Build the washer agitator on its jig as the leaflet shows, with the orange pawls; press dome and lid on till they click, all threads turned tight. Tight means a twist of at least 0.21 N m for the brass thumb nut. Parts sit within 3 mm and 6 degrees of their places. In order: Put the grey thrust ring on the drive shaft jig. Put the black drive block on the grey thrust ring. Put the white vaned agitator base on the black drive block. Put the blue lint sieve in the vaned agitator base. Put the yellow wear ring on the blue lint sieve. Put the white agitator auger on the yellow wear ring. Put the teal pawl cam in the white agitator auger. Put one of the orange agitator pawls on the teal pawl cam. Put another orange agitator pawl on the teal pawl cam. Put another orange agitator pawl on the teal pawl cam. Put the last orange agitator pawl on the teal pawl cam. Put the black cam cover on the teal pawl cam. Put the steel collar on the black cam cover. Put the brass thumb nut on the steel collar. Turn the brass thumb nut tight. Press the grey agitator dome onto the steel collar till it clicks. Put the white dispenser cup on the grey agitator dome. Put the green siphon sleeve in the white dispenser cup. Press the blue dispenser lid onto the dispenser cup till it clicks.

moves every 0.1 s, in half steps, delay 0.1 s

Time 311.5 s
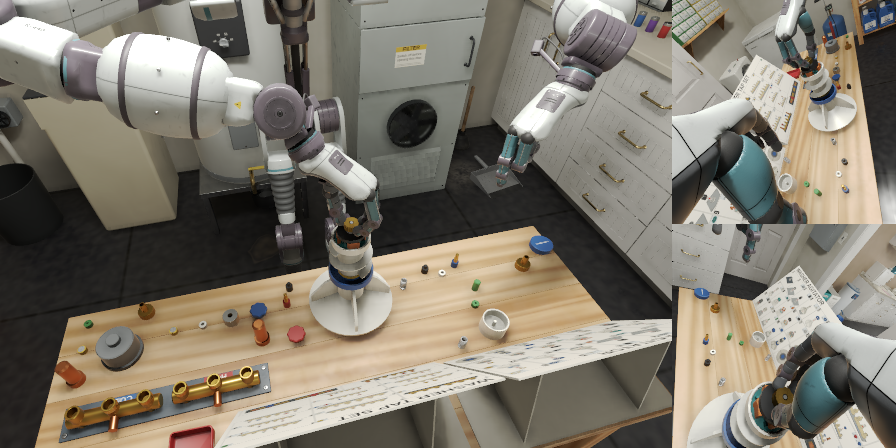C546 R504638384500600500589500454018t520538653i534575654m509578654e369554398 L590627412500600500571500571056t521494653i521390655m509446592e643568535

R500500500500518500500
R500500500500520500500t509525492i497486495
R500500502500520500500
R500500502500520502500
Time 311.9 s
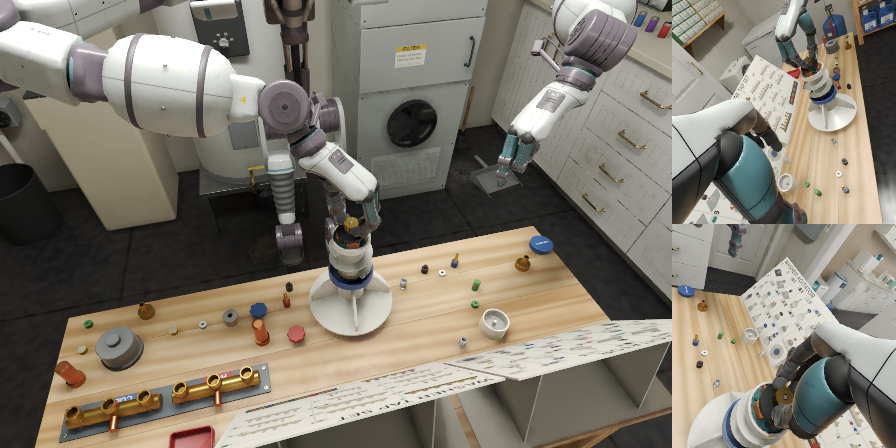C546 R504638384500600500582500443018t519538653i534575654m509578654e370556397 L590627412500600500571500571056t521494653i521390655m509446592e643568535

R500500500500520502500
R500500500500516500500e509500496
R500500500500512500500t511526492
hold
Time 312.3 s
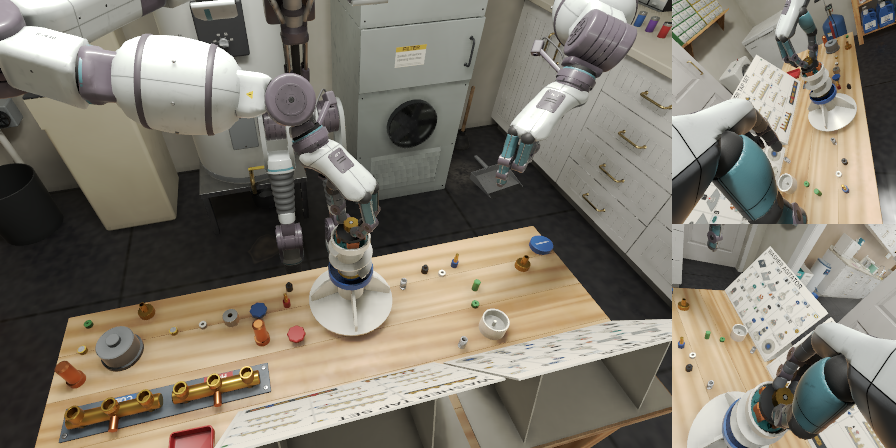C546 R504638384500600500575500434018t519538653i534575654m509578654e371557397 L590627412500600500571500571056t521494653i521390655m509446592e643568535

hold
R498500500500506500500
R498498500500512500500
R498498500500516502500
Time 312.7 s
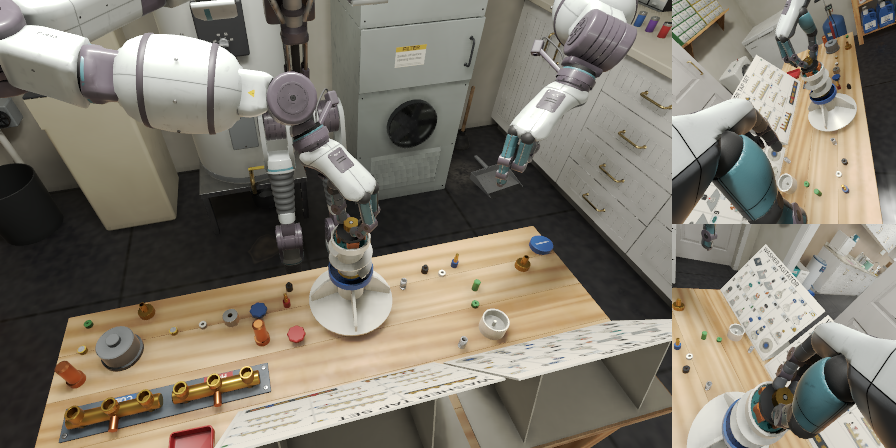C546 R504638384500600500573500432018t519538653i534575654m509578654e372557397 L590627412500600500571500571056t521494653i521390655m509446592e643568535

R500500500500518502500
R500500500500520500500
R500500500500522500500
R498500500500522500500t512526491i497485494
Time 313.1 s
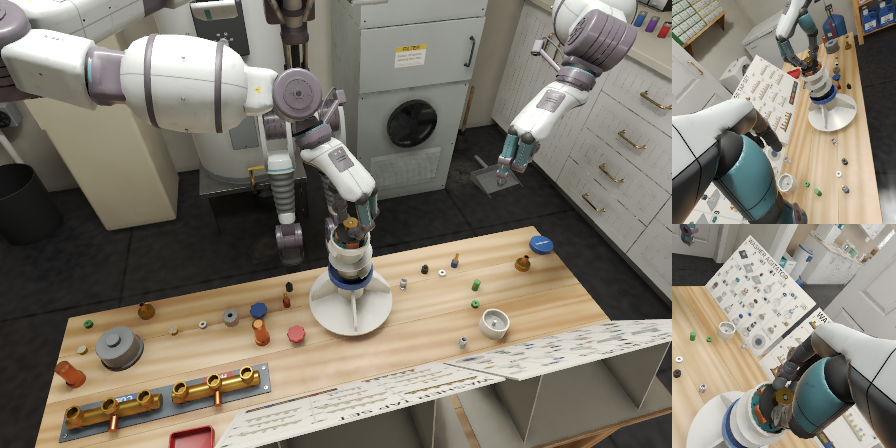C546 R504638384500600500563500423018t519537653i534575654m509578654e374559396 L590627412500600500571500571056t521494653i521390655m509446592e643568535

R498500500500520500500
R500500500500514502500
R500500500500508502500
R500500500500500500500
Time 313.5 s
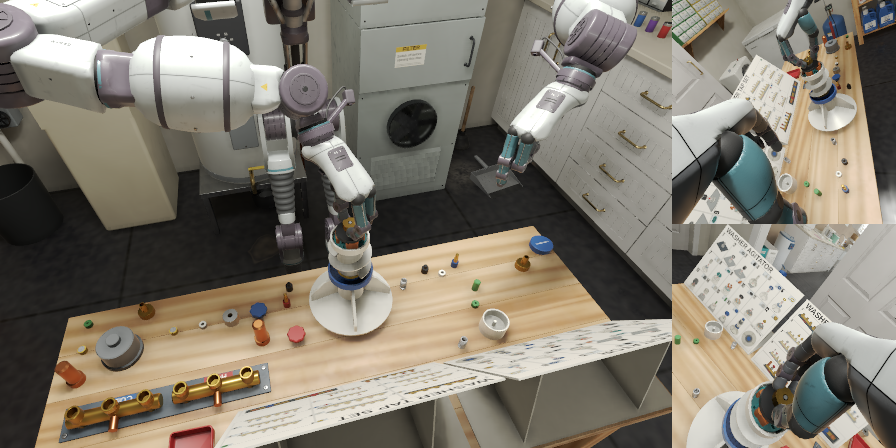C546 R504638384500600500555500416018t519537653i534574654m509578654e376561395 L590627412500600500571500571056t521494653i521390655m509446592e643568535

Rt514526491
hold
hold
hold
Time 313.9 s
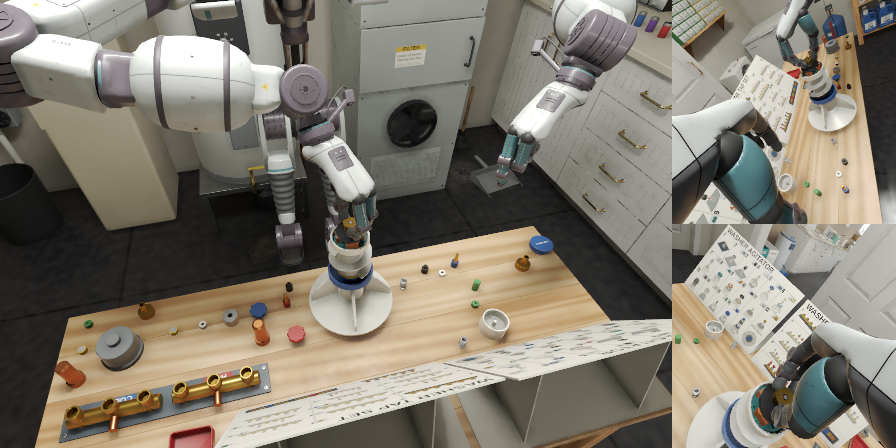C546 R504638384500600500556500417018t520537653i534575654m509578654e376561395 L590627412500600500571500571056t521494653i521390655m509446592e643568535

R500500500500492500500
R500500500500480500500
R498500500500466500500
R498500500500456500500e475480510
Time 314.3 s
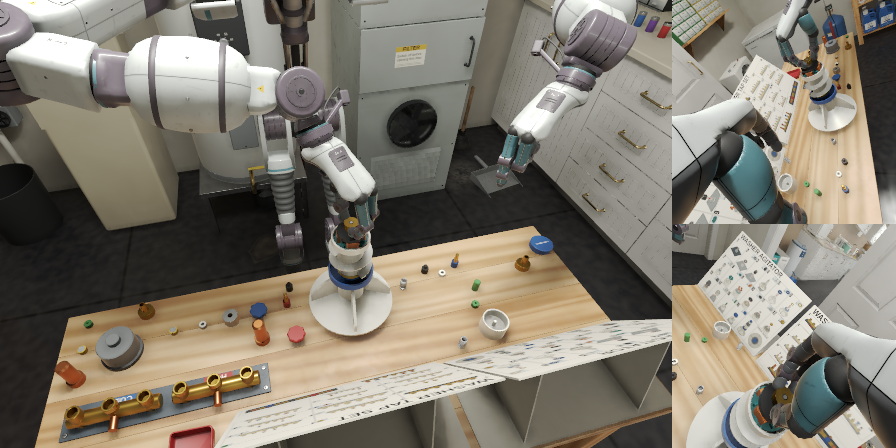C546 R504638384500600500565500424018t522537653i534575654m509577654e374560396 L590627412500600500571500571056t521494653i521390655m509446592e643568535

R498498500500452498500
R500500500502454499500t507525492i496483494m500491497
R500498500500462498500t504525491
R500498500500472498500e495478503
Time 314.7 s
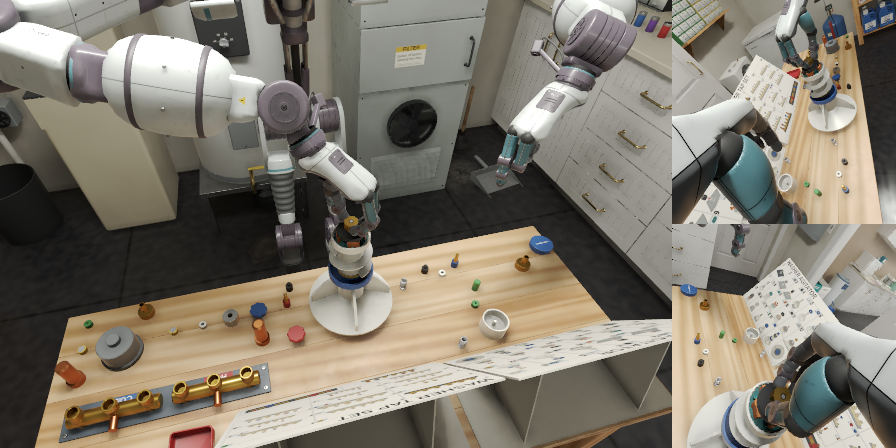C546 R504638384500600500588500453018t530537653i533577654m509574653e369555398 L590627412500600500571500571056t521494653i521390655m509446592e643568535

R498498500500484500500t500525492m500494498
Rt498525492m500495498
hold
hold
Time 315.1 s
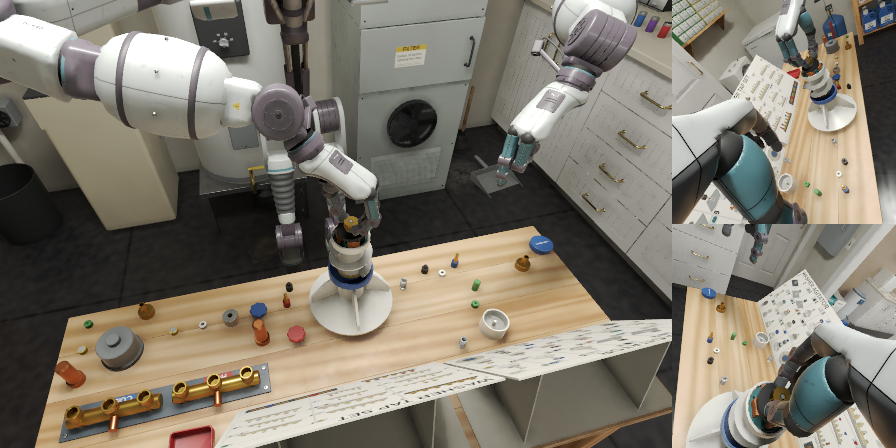C546 R504638384500600500591500459018t529537653i532577654m509574654e369553398 L590627412500600500571500571056t521494653i521390655m509446592e643568535

Rt497525492
hold
hold
R500498502t497525491
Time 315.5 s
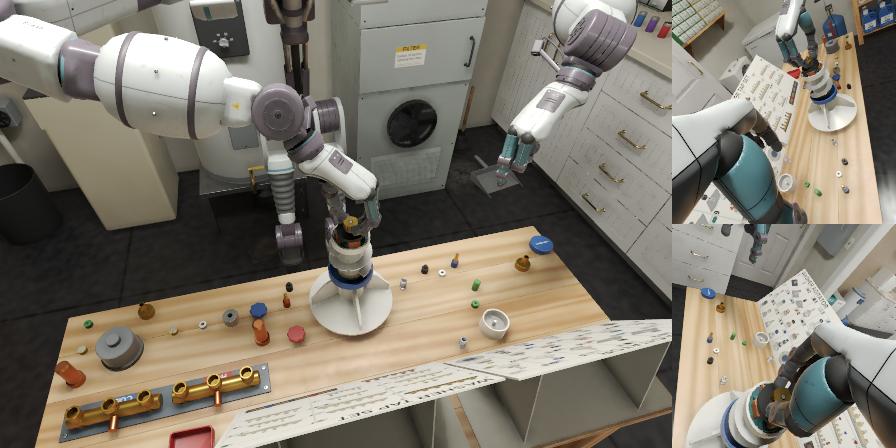C546 R504638384500600500591500459018t527537653i532577654m509575654e369553398 L590627412500600500571500571056t521494653i521390655m509446592e643568535

hold
hold
Rt497525492i498482494
hold
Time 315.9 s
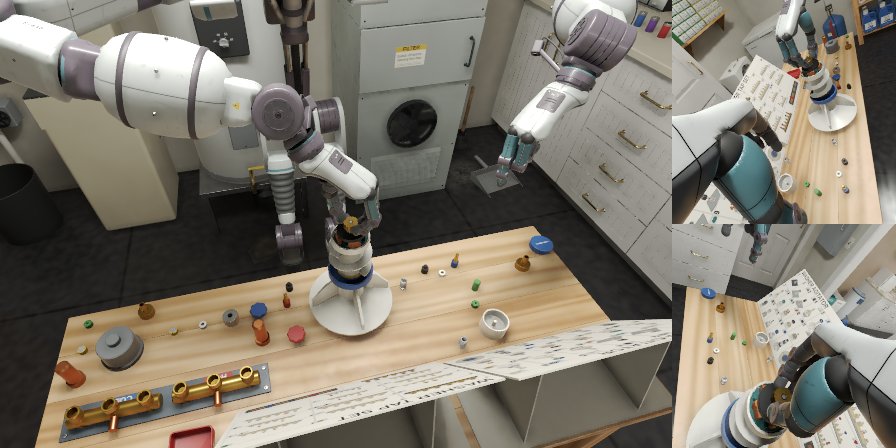C546 R504638384500600500591500459018t526538653i532577654m509576654e369553398 L590627412500600500571500571056t521494653i521390655m509446592e643568535

Rt498513496i499491497m500496498
Rt501500500i499500500m500499500
Ri500501500m500501500
Rt501500500i500501500
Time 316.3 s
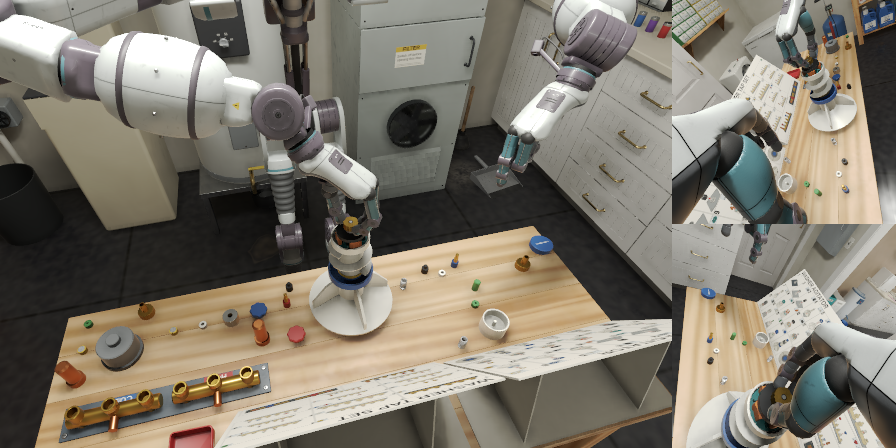C546 R504638384500600500591500459021t525536653i533578655m509577654e369553398 L590627412500600500571500571056t521494653i521390655m509446592e643568535

Rt500500499i500501500m500501500
Rt500499500i499501500m500501500
Rt500495499i499504499m500505499
Rt498493500i500507499m500509499
Rt497496500i501507499m500509499
Rt497499500i501503500m500504500
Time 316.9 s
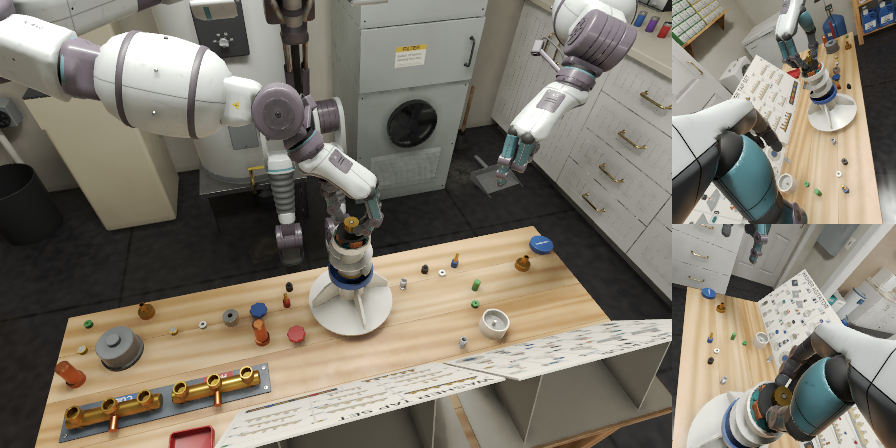C546 R504638384500600500591500459033t525530653i532584654m509584654e369553398 L590627412500600500571500571056t521494653i521390655m509446592e643568535

R500490500i501500501m500500501
R500474500t498501500
R500454500i500499500
R500442502
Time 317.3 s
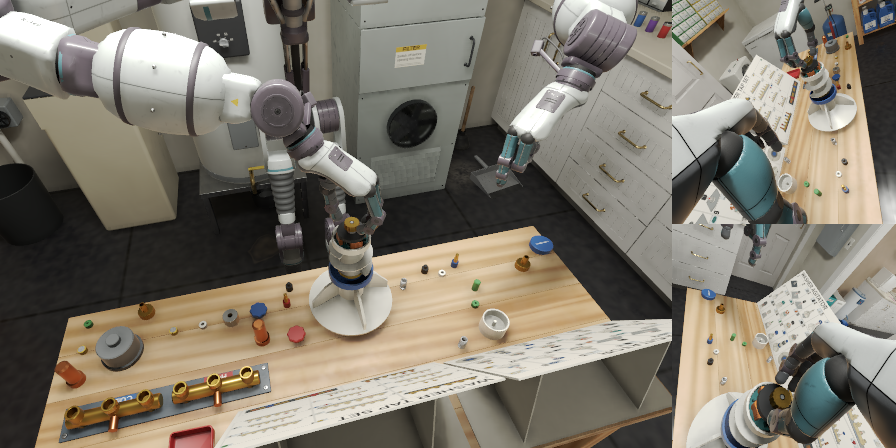C546 R504634384500600500591500459035t522530653i534586655m509586655e368550398 L590627412500600500571500571056t521494653i521390655m509446592e643568535

R490444498500502500500t500496500i500504500m500504500
R471458493502504500500t500492500i500507500m500507500e472470516
R444482485502508500500t500489500i500510500m500510500e450484527
R419510479500514500500t500489500i500511500m500511500e429506541
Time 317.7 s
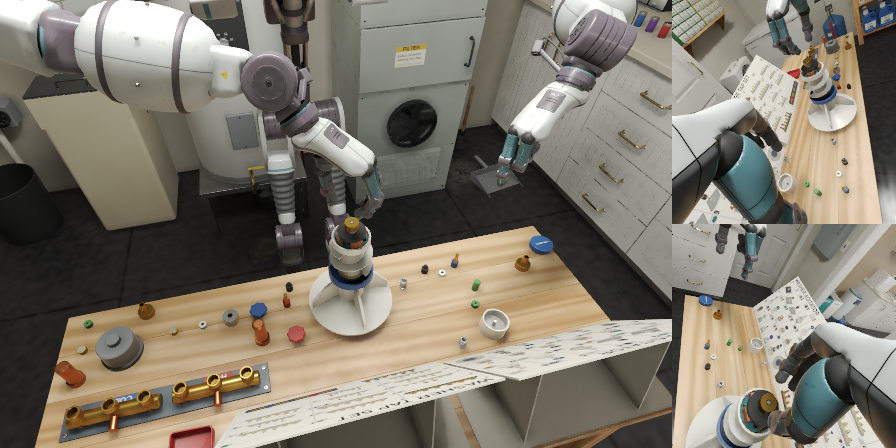C546 R500624383500600500590500457044t521526653i533590655m509591655e362545402 L590627412500600500571500571056t521494653i521390655m509446592e643568535

R401530474500520500500t500489500i500511500m500511500e418522550
R397538473500522500500t500488500i500511500m500511500e420526553
R399540476500524500500t500488500i500511500m500511500e423526556
R401544476502526500500t500488500i500511500m500511500e429526557
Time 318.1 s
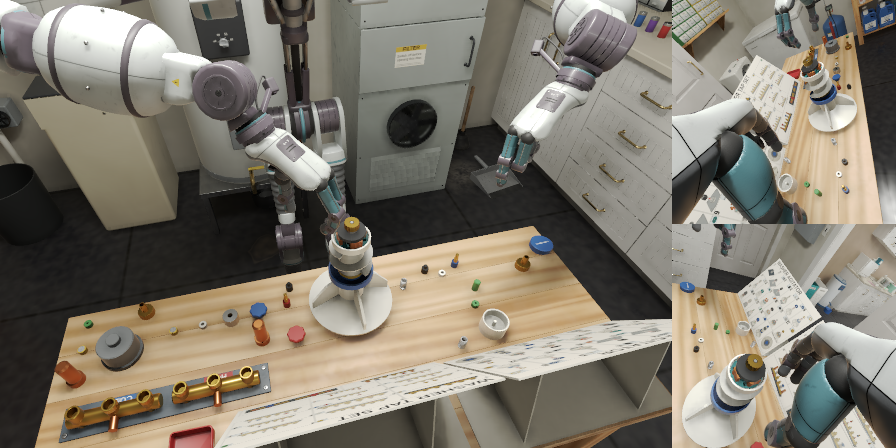C546 R482629379500600500584500446068t521514653i533602655m509603655e349548410 L590627412500600500571500571056t521494653i521390655m509446592e643568535

R402542472500528502500t500490500i500510500m500510500e435524556
R401544474500528502500e439524557
R401546476500530500500e445524557
R401544474500532500500e450520556
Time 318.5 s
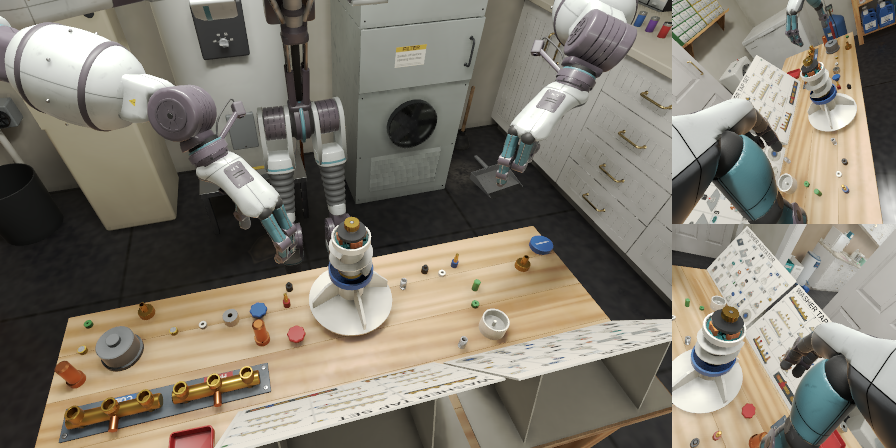C546 R458640373500600500570500429095t521500653i534615655m509616655e331555426 L590627412500600500571500571056t521494653i521390655m509446592e643568535

R401546474500532502500e456520553
R404546473500532502500e461520552
R404546473500532500500e466516549
R403550475500532500500e468514546
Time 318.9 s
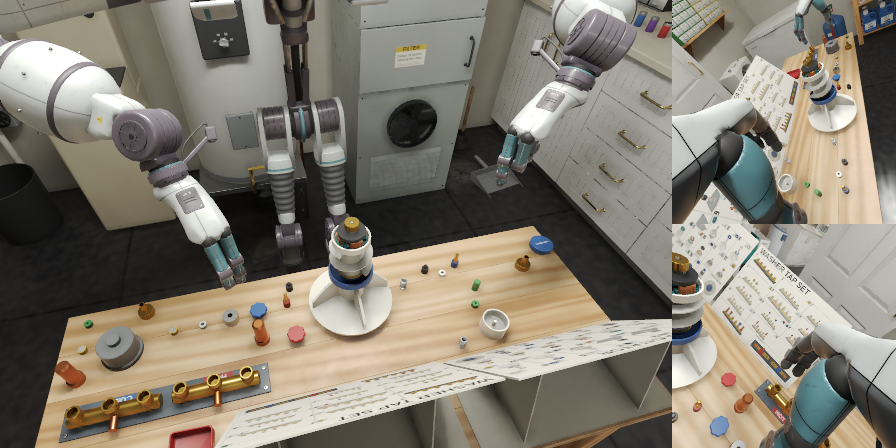C546 R439648368501600500553500415095t521500653i534616655m509616655e324558435 L590627412500600500571500571056t521494653i521390655m509446592e643568535

R403550475500532502500e471514543
R404546473500532502500e476512540
R403550475500530502500e480510534
R405552477500528500500e482508531
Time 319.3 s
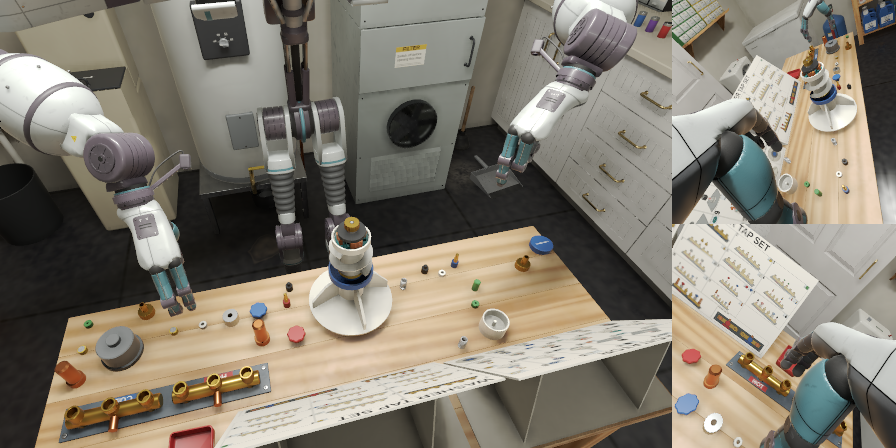C546 R418659363501600501532500405095t521500653i534616655m509616655e318561444 L590627412500600500571500571056t521494653i521390655m509446592e643568535

R405552475500528500500e485510527
R406550473498526501500e489506522
R405556475500524502500
R407556476500522502500
